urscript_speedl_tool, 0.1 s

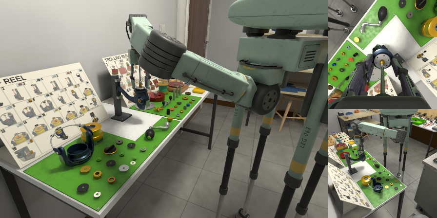R -103 244 821, -1 100 0, -95 0 -32, 48. Base. Camera 431, 0 41 91, 100 -1 0

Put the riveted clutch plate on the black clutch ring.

speedl(in_tool([-0.001, 0.000, -0.037, 0.00, 0.00, 0.00]), a=5)
rq_move(136)
set_base([0.000, 0.000, 0.00])
